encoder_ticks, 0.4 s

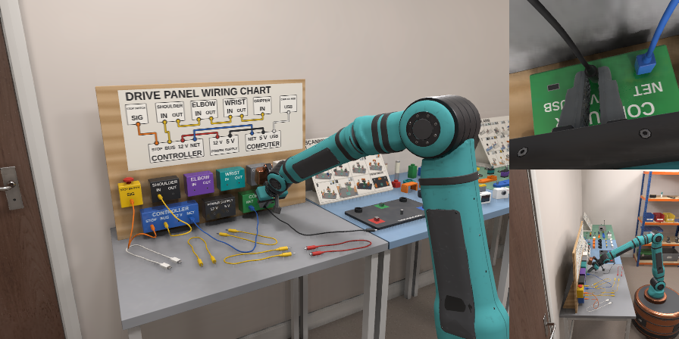R joints -22 8 109 -27 18 34, 814 268 60, 72 13 -68, -18 98 0, 11. Camera -416 562 517, 95 -20 -24, -22 -98 -4
1798,2138,3288,1736,2257,2434,11

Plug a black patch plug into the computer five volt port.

1799,2143,3284,1724,2252,2446,0
